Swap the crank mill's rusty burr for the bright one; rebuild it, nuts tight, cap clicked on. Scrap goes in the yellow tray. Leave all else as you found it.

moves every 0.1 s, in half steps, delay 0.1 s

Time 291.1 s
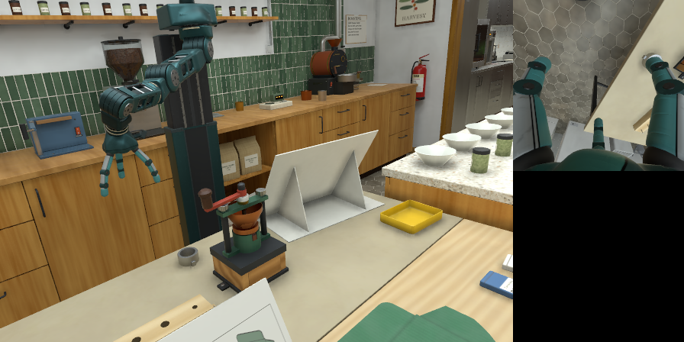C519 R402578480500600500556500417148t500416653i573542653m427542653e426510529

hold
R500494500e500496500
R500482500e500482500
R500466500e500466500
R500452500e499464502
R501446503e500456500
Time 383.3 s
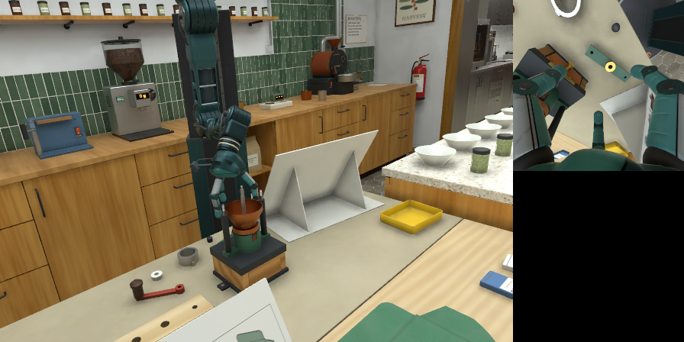C519 R479590466500600500548500588107t500438653i554531653m447531653e459551539

R523410431500486500500
R526418425500486500500
R527424421500486500500
R527436419500488500500
R526450423500490500500
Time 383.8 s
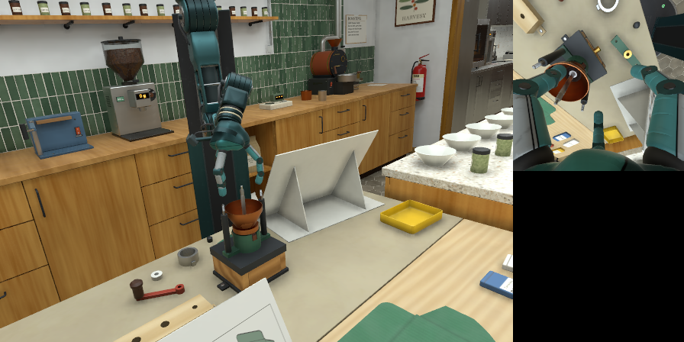C519 R484571449500600500538500592107t500438653i554531653m447531653e470548514

R523474435
R517498454500496500500
R508526477
R501546494
R500560502
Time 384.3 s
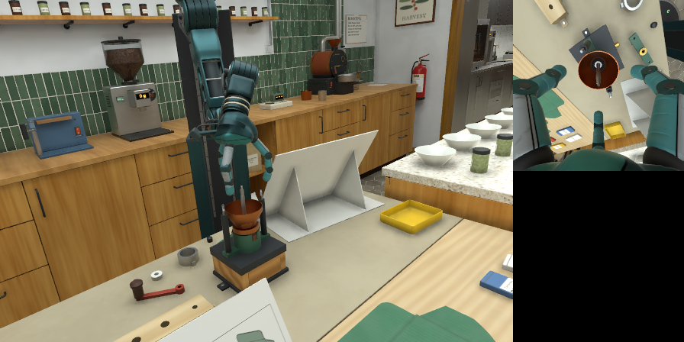C519 R489569437500600501534499594107t500438653i554531653m447531653e473545506

R500562502
R500554500
R500542500
R500530500
R500522500
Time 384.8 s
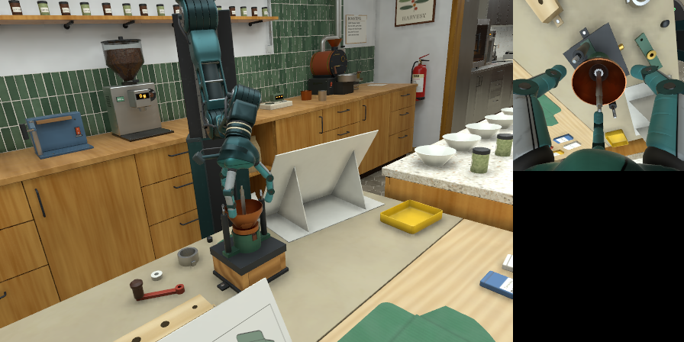C519 R489583437500600501534499594107t500438653i554531653m447531653e471547511

R500512500
hold
hold
hold
Rt500508500i496498500m504498500
hold
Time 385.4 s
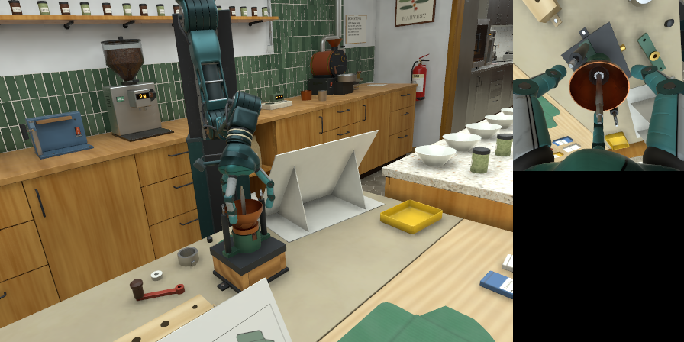C519 R489585437500600500534500594102t500442653i552530653m448530653e471547511

Rt500506500i496498500
Rt500501500i496498500m504498500
Ri496498500m504498500
Ri496498500m504498500
Rt500501500i496498500m504498500
Rt500503500i500500499m504498500
Rt500504500i501500500m499500500
Rt500504500
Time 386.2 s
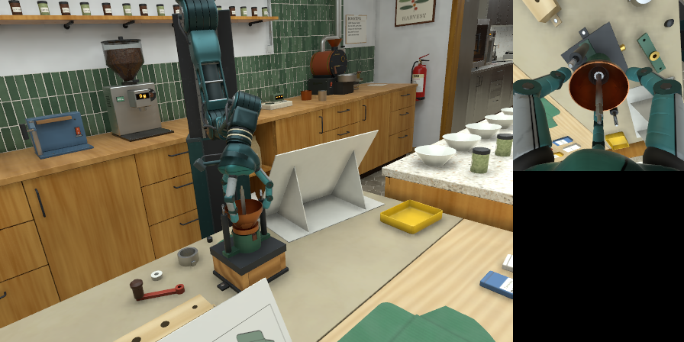C519 R489585437500600500534500594093t500447653i549528652m453527653e471547511

Rt500502499i495497500m504498499
Rt500507499i489494499m511494499
Rt500511499i484491498m516491498
hold
R500492500t500511499
R500478500
R500458500
R500438500i485491499
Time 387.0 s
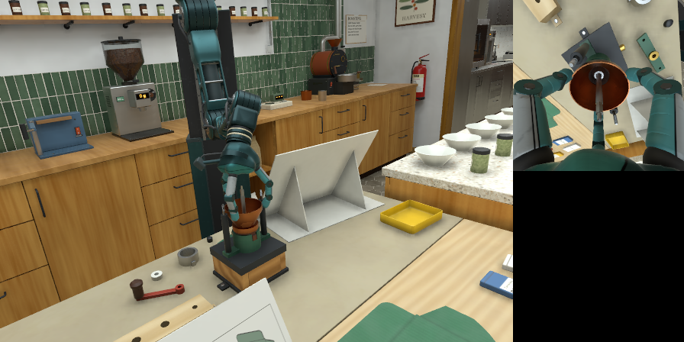C519 R489581437500600500534500594089t500448652i547527652m455526652e471547510

R500418500
R500404500
R500402500
R500408500
R506420499
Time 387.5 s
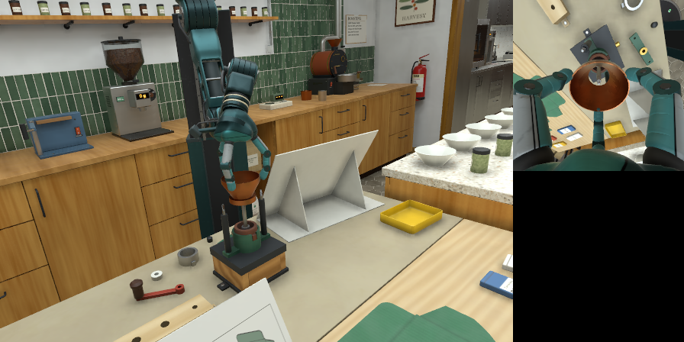C519 R489558437500600500534500594089t500448652i547527653m455526652e475542501

R518442498
R538472496
R562506495
R578536495
R588560498
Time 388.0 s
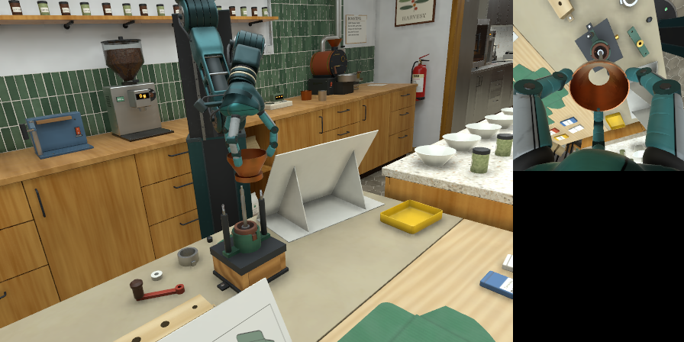C519 R498553436500600500534500594089t500448652i547527653m455526652e482539497

R589574500
R587582505
R581586509
R576588512i486490498m514490498
R572592512i486490498m514490498
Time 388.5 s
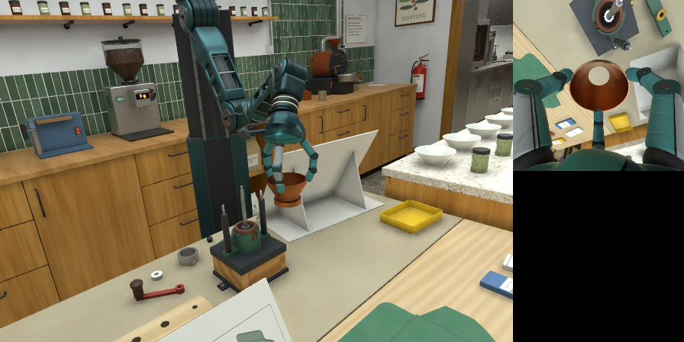C519 R520573437500600501534499594089t500448652i547527653m455526652e488539502

R568596513i486490498m514490498
R560602514i486490498m514490498
R552604514i486490498m514490498
R540604512i486490498m514490498
R527598509i486490498m514490498
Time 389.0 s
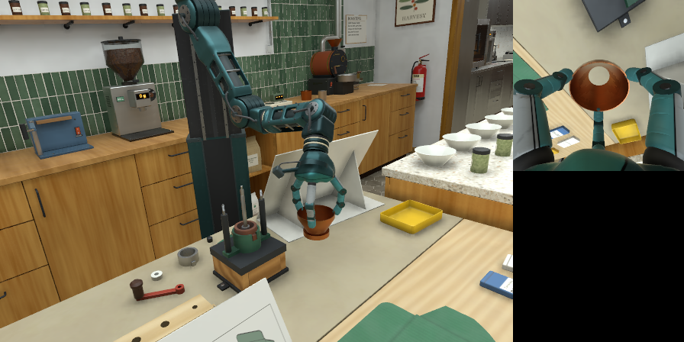C519 R536602440500600501534499594088t500449652i547527653m455526652e495536502

R515580504i486490498m514490498
R506556501i486490498m514490498
R500534500i486490498m514490498
R500522498i486490498m514490498
R498514500i486490498m514490498
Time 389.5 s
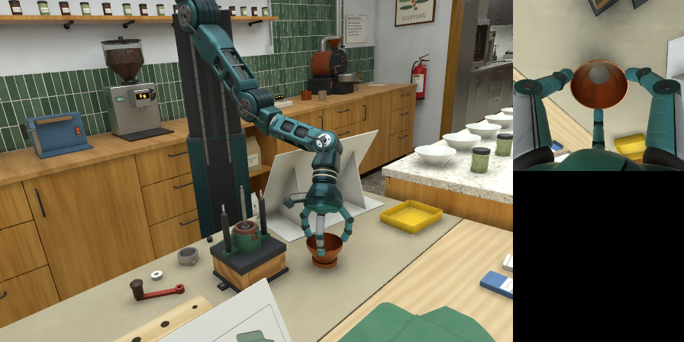C519 R538616441500600500534500594088t500448652i546527652m455526652e500532499

R500506500i486490498m513490498
Ri486490498m513490498
Ri487490498m513490498
Ri487490498m513490498
R498506502t500505500i493495500m507495500
R498508502t500499500i499500500m500500501
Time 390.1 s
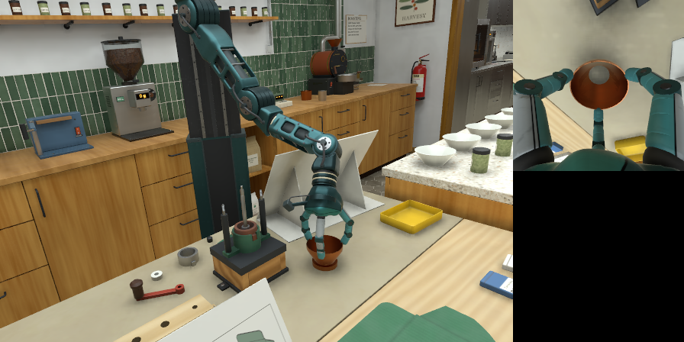C519 R539616441500600500534500594088t500448652i547527652m455526652e501531498

Ri501500500m499501500
R498506502t500499500i501501500m499501500
Rt500499500i502501500m498501500
R500498500t500498500i502501500m498501500
R498494500t500490500i507504500m493504500
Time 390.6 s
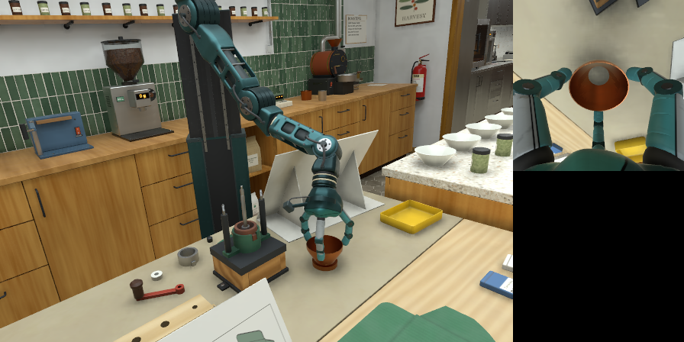C519 R538617441500600500534500594095t500445652i549528652m452528653e501531498

R500490500t500491500i505503500
R498486500t500494500
R500476500t500499500
R496460498500502500500
R489436495504508500500
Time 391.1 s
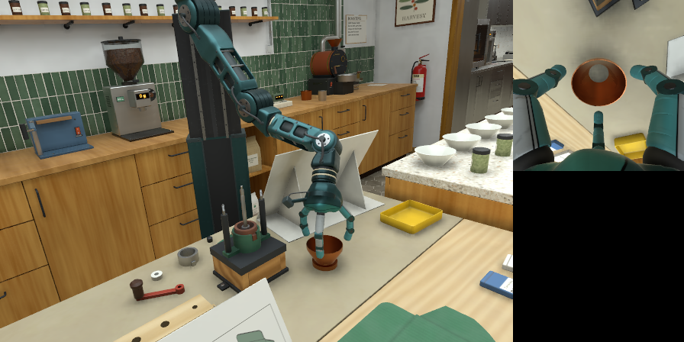C519 R538610441500600500535500594107t500438653i553531652m446531653e498534500

R477416490508514497500
R462408486511518495500
R446410482513520494500
R433416477513522494500
R425424476513524494500
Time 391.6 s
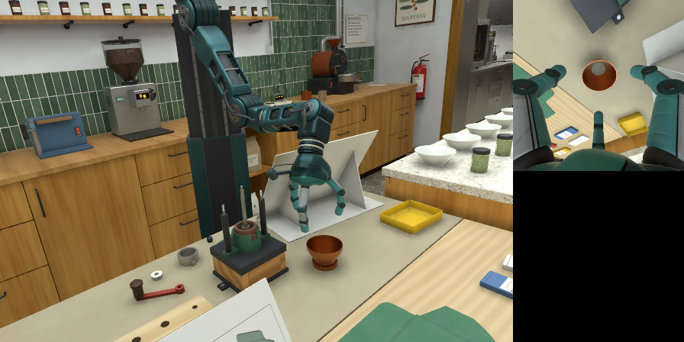C519 R526588437506599509550489586108t500438653i553531652m446531653e491536499

R419428477515526492500
R413434481515524492500
R410438484513524493500
R406444488513524491500
R404448490511522491500
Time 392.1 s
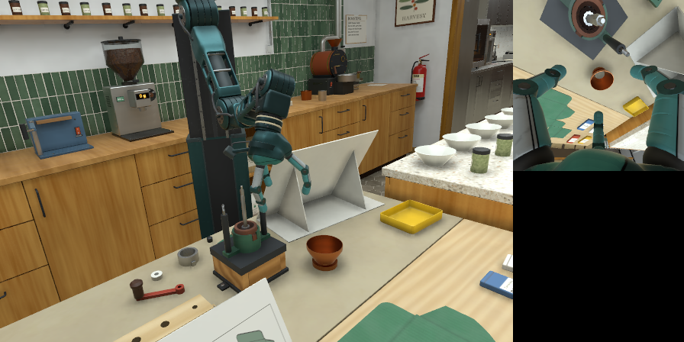C519 R503571433518597518566475571108t500438653i553531652m446531653e481536492

R405454496509520493500
R414462501505516493500
R428474504501510494500
R448488504500506496500
R470496503
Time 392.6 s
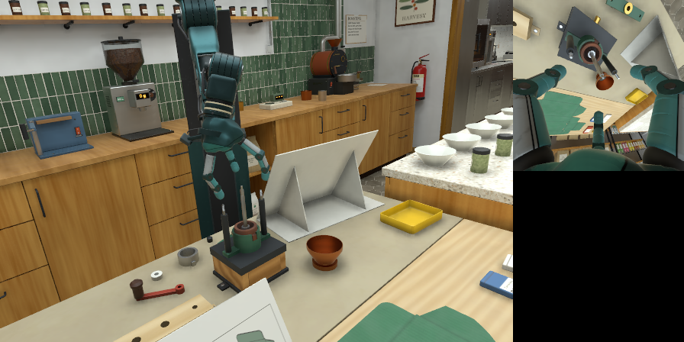C519 R485564433525595518571469563108t500438653i553531652m446531653e471537490

R488500501
hold
hold
Rt500490501i490494500m511494500
R500500500498500500500
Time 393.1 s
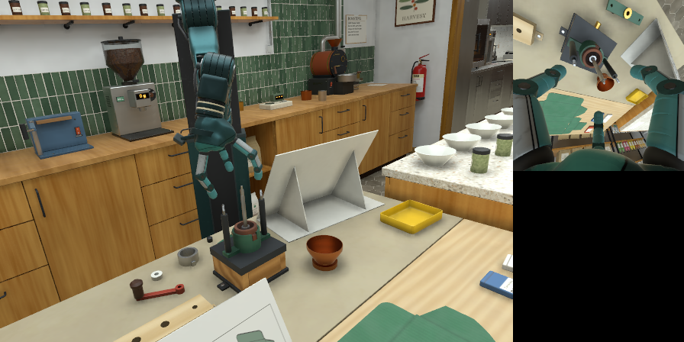C519 R484564433525595518572470563104t500432653i549528652m451528653e471537490

Rt500490500
Rt500490499
hold
hold
hold
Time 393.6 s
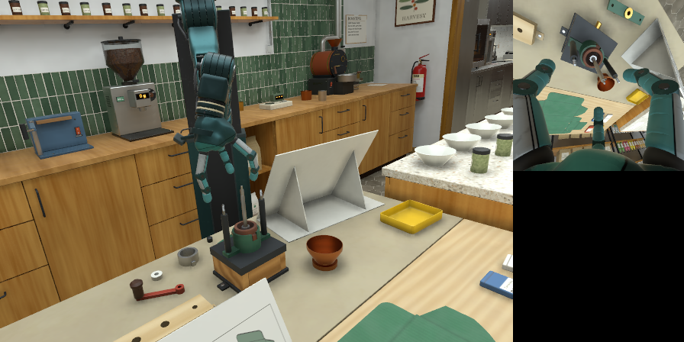C519 R484564433525595517572470563104t500419652i544525652m457525653e471537490

Rt500499500
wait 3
R500514500
R500530500502500500500
R500550500
R500564498502502500500
R500578500
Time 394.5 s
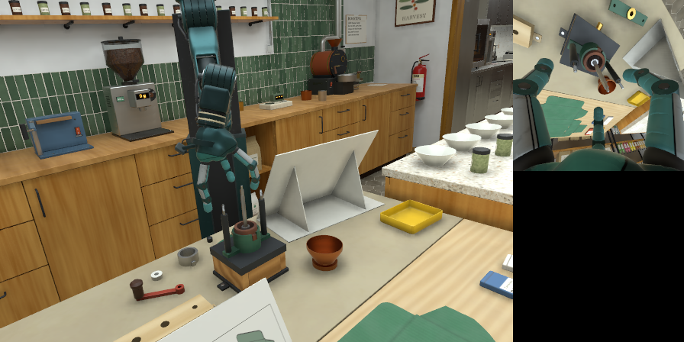C519 R484575433525595519572469562104t500419652i544525652m457525653e470539493

R500582500502502502500
R500582500
R500578500502500500500
R500568500
R500554498
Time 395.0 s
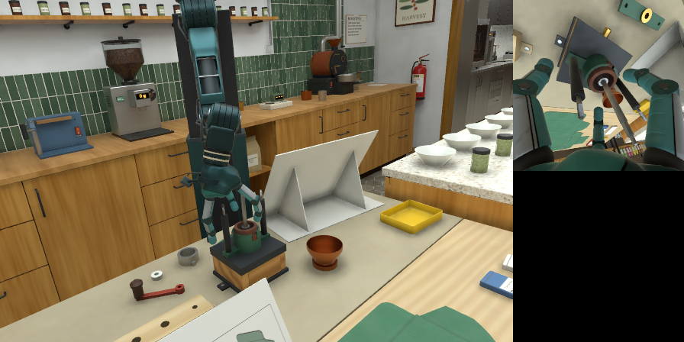C519 R484595433525595521572468561104t500419652i544525652m457525653e469541496

R500538498
R500524500
R500512500
hold
hold
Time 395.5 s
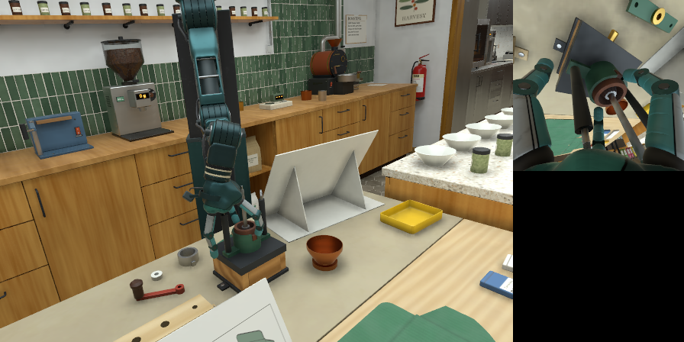C519 R484600433525595520572468561104t500419652i544525652m457525653e469541497

hold
Ri484491500m516491500
Ri491495504m509495504
Ri491495504m509495504
Ri490494503m510494503
Ri490494503m510494503
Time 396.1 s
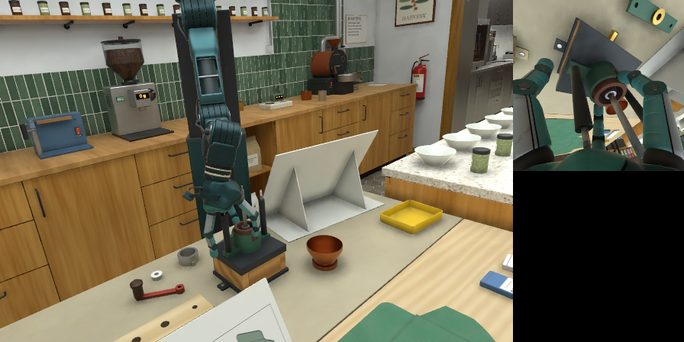C519 R484599433525595520572468561092t500419652i537521657m465520658e469541496

Ri490494503
Ri488493501m514492500
Ri486492500
R504510504
hold
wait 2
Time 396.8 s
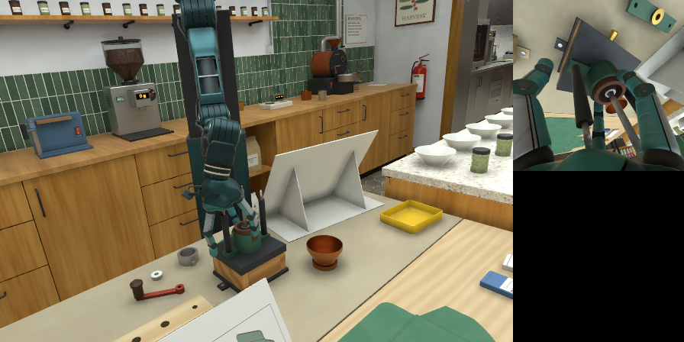C519 R484598433525595520572468562091t500419652i536521661m466519660e469541496

R504494504
R504476504500502502500
R504444500
R502414500500500500500
R500394500
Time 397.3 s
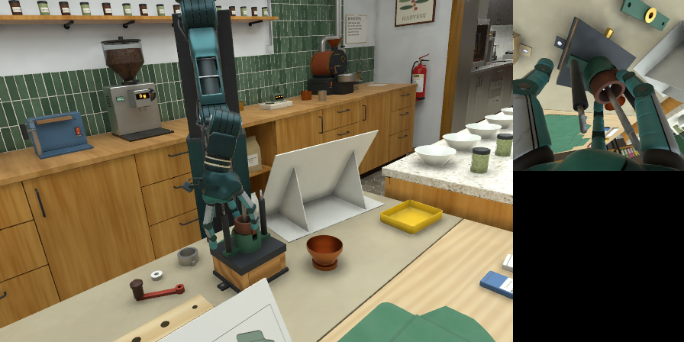C519 R485586433524595520573468561091t500419652i536521661m467519661e469541496

R498386502
R498390500498500500500
R498400496494498501500
R493418487488494501500
R483434474488494503500
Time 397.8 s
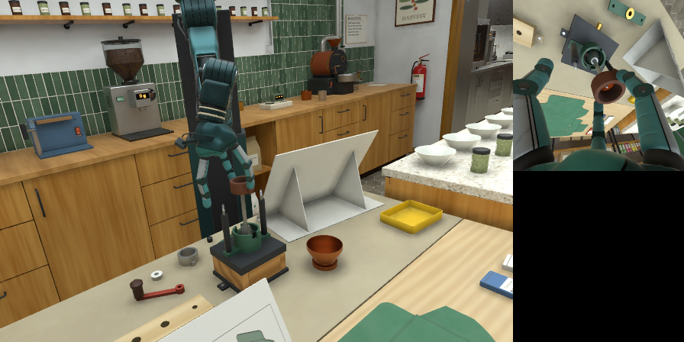C519 R484563432523596515572472564091t500419652i536521661m467519661e471537490

R465448452497496506500
R448458431507498507500
R435468421505498508500
R429476421497496508500
R432484431493496509500
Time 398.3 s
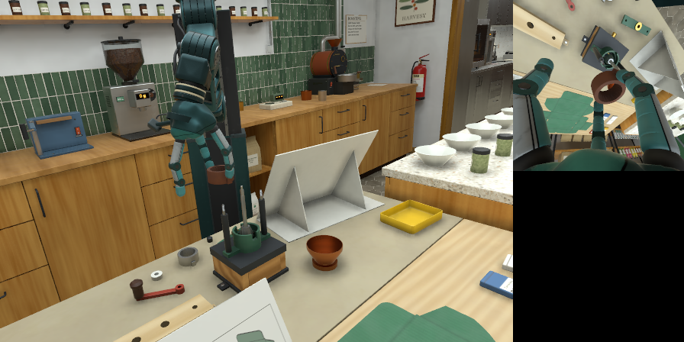C519 R469553414516598515571478567091t500419652i536521661m467519661e467526476

R438488444493496507500
R453490461494496505500
R467494473494498503500
R484496486
hold
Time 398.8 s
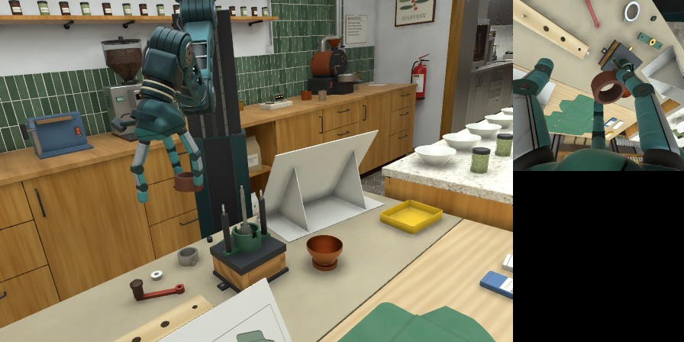C519 R459552406512598512570483569091t500419652i536521661m467519661e463521470

hold
hold
R500498502
hold
hold
R498498502
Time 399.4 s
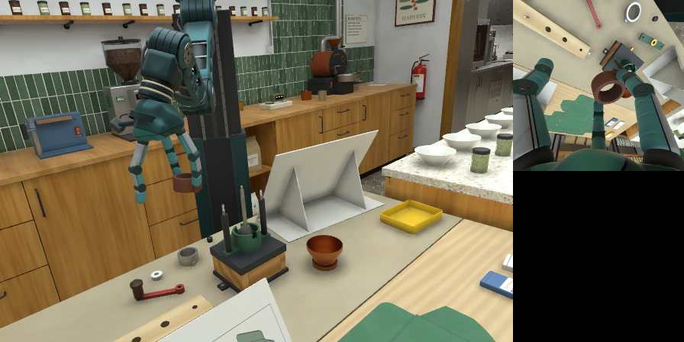C519 R460552406512599512570483569091t500419652i536521661m467519661e463521471

hold
hold
hold
R502498502 B499500502
B497500511
B494500524
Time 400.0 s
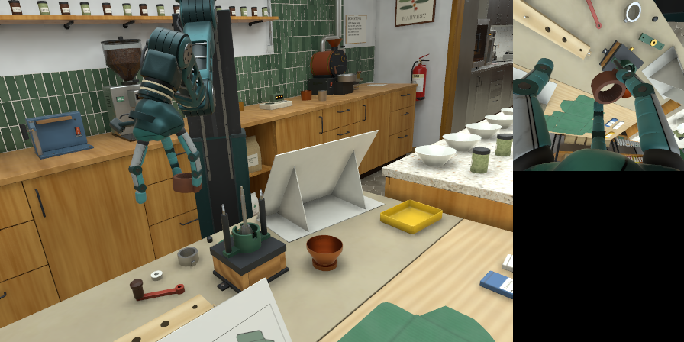C519 R462552406512599512569483570091t500419652i536521661m467519661e464521471

R502496504 B492500538
R504494504 B490500550
B488499560
R504496502500498500500 B486499569
R502498502 B485499575
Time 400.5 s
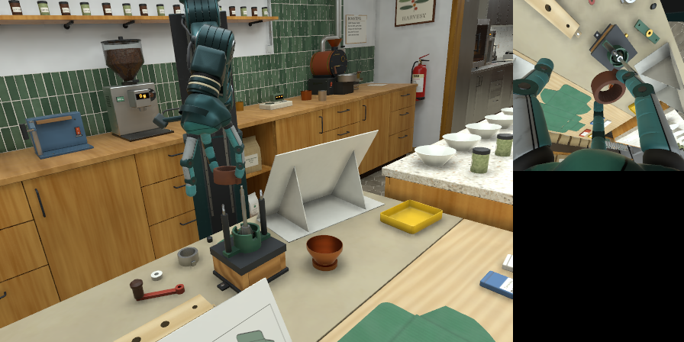C519 R488552414510599514556483581091t500419652i536521661m467519661e478521479

B484499579
B484499582
B484499581
B484499579
B485499574
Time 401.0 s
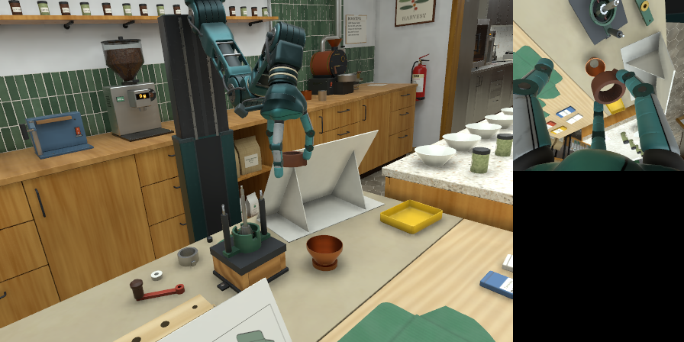C519 R524552436505599516530483594091t500419652i536521661m467519661e497521495

B487499568
B489499558
B490499547
B492499536
R497498498 B495500522
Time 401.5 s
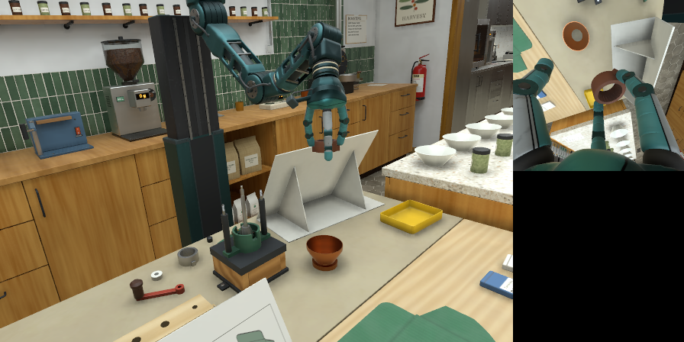C519 R546552457502599517511483598091t500419652i536521661m467519661e507521510

B499500510
R496498495 B504500510
B512500522
R504500498 B520500539
R509500501 B528501554
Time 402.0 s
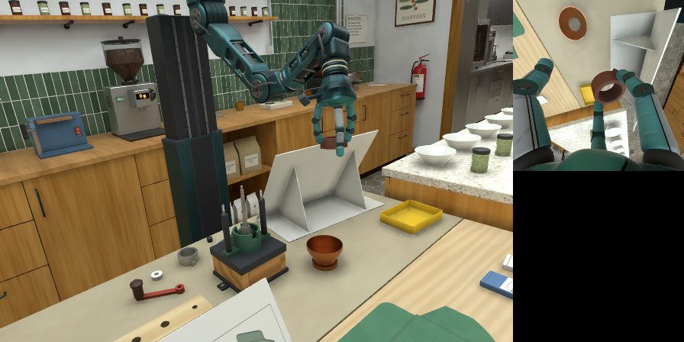C519 R555552461502599517504483598091t500419652i536521661m467519661e514521511

B533502567
B537502574
R503498503 B538502575
B537502572
B533502567
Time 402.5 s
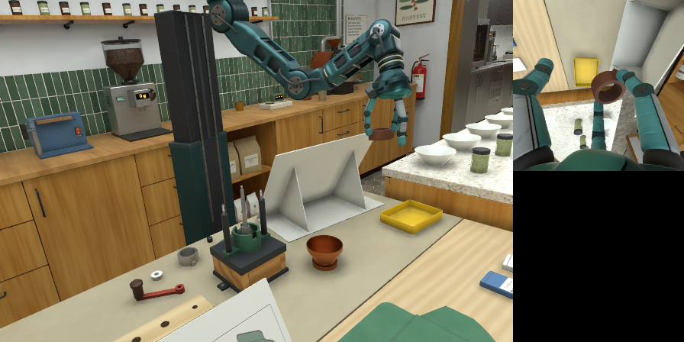C519 R595552480497599517480483596091t500419652i536521661m467519661e542521518

B528502558
B522501544
B514501526
R494496499
R492494495500502500500
